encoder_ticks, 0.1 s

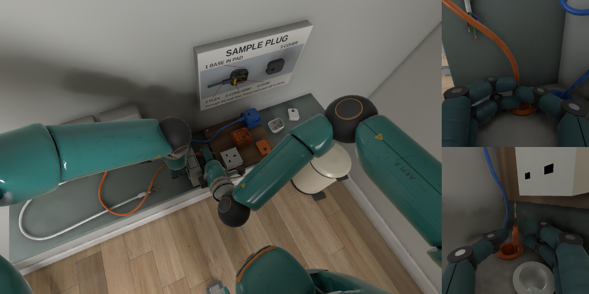R joints 92 24 -105 110 17 -91 -54, 496 13 41, 88 2 -48, -48 3 -88, 18, tips 0 -18 146, 12 18 147, -12 17 147. L joints 113 41 -116 99 -90 53 78, 502 100 44, 24 6 -97, 97 -4 24, 0, tips 0 8 130, 12 -7 132, -12 0 129. Torso joints 482. Base. Camera 212 94 633, 43 -21 -88, -35 -93 5
3092,2319,857,3296,2236,1017,1430,18,0,-18,146,12,18,147,-12,17,147,3333,2512,731,3169,1025,2645,2937,0,0,8,130,12,-7,132,-12,0,129,482,0,0,2048

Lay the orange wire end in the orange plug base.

3092,2319,857,3297,2236,1016,1430,19,0,-18,146,12,17,147,-12,18,147,3333,2513,731,3169,1025,2645,2937,0,0,2,126,12,0,128,-12,1,128,482,0,0,2048
